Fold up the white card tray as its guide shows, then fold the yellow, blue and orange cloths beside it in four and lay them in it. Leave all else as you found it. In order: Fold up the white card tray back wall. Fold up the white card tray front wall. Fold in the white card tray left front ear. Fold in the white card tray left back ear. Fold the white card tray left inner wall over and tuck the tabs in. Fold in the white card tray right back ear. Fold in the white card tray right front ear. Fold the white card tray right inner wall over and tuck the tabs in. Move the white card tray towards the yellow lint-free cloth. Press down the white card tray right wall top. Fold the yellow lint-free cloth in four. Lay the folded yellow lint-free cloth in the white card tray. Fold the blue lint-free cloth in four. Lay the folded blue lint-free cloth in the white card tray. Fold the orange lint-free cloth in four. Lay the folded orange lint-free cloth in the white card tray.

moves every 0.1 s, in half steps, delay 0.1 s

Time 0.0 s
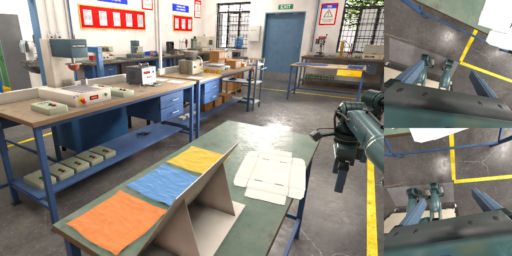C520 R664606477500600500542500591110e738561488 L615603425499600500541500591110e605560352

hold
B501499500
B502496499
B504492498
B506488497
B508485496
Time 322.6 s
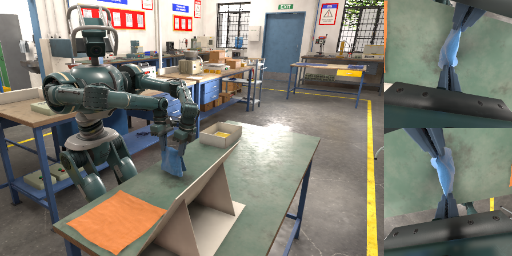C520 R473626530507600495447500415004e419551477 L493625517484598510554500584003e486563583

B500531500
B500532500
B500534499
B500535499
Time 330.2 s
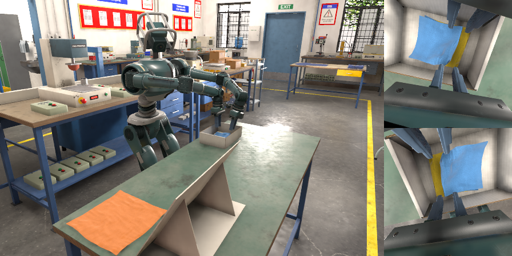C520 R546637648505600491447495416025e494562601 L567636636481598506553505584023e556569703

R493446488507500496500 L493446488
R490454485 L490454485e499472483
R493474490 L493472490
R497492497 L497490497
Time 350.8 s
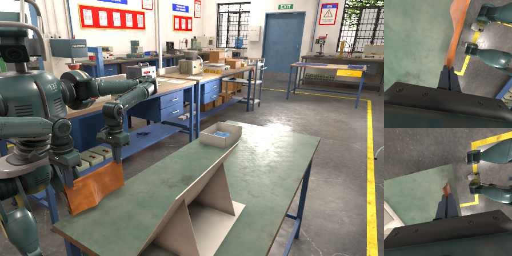C520 R400622443500600500415500553002e351549388 L429621488500600500415500553002e452555559

hold
hold
hold
hold
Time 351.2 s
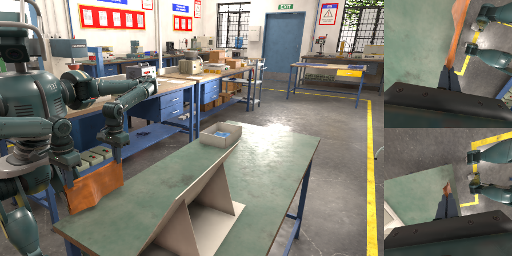C520 R400622443500600500415500553002e351549388 L429621488500600500415500553002e452555559

hold
hold
hold
R476504512 L479502515
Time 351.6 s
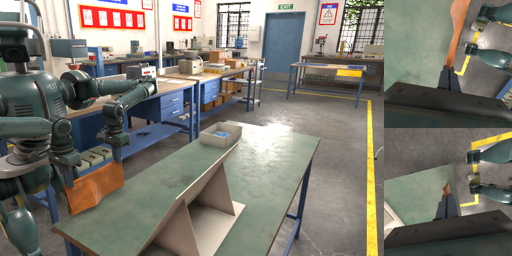C520 R400622443500600500415500553002e351549388 L429621488500600500415500553002e452555559

R453506526 L454506529
R443510532 L446510535e499498510
R448514529 L449516533
R458524523 L459524526
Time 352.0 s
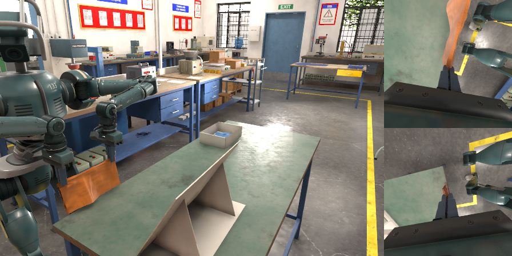C520 R391623449501600500415500553002e350549387 L420622494500600499415500553002e451555561

R468532516 L472532519
R486536506 L489536509
R504538495 L504538499
R523534484 L527534487
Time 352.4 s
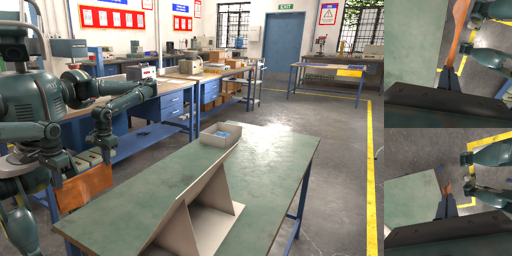C520 R386630452500600501415500553002e351552388 L414629497500600499415500553002e451558561

R541528474 L542528477
R553520467501500504500e507506504 L554520470503500503500
R558514463502500507500e510502507 L560514465505500505500
R563510460502500507500 L565510462505500505500e503498476
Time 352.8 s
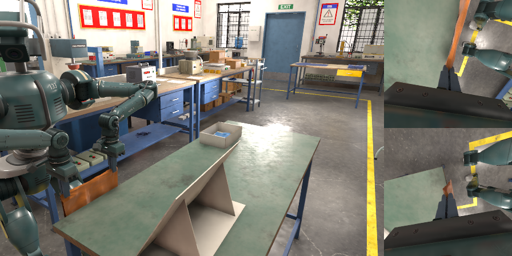C520 R394635446498600501415498553002e353556388 L423634492498600501415498553002e452561559

R566508458503500505500 L565508460505500505500
R566512458505500505500 L565512460505500505500
R566518458504500507500 L567518461504500507500
R565520460504500507500 L565522460504500507500
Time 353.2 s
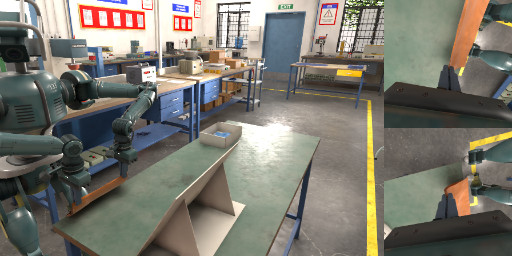C520 R408637438494600504416492553002e355557390 L437636484493600504416492553002e452562553

R563524462504500507500 L563524462503500505500
R560528463502500507500 L560528465503502505500
R555530466503500505500 L555532468504500507500e495518453
R550532471505500505500 L550534471504500507500e493516450
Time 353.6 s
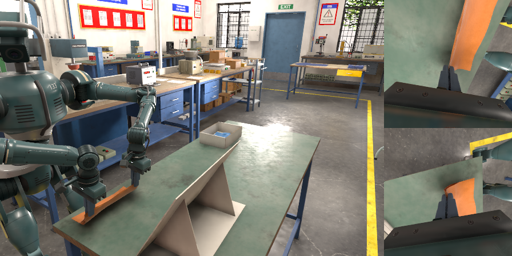C520 R420642430488599507416486553002e362562395 L449641476488599507416486553002e452566545

R545534473505500505500 L543534473505500505500
R538532477504500507500 L536532477505500505500
R528526481503498505500 L528526481503500505500
R520522489501500502500 L520522489
